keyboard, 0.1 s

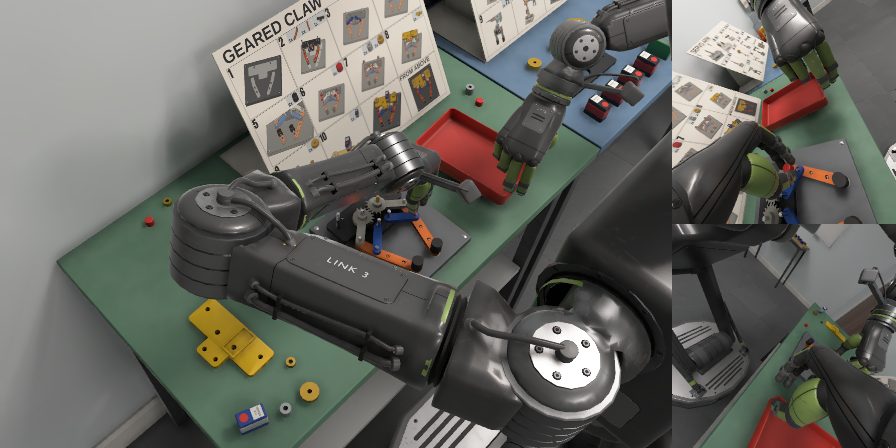R 306 837 670, 0 100 -1, -59 -1 -81, 22, tips 15 29 124, 24 66 126, 6 65 125, -10 40 66, -21 39 60. L 130 843 629, -1 100 -1, -42 -1 -91, 6, tips 15 -35 124, 24 -54 125, 6 -56 125, -10 -43 57, -22 -42 51. Base. Camera 915, 0 82 57, 100 0 0

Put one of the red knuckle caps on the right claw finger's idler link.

L> f1 x6
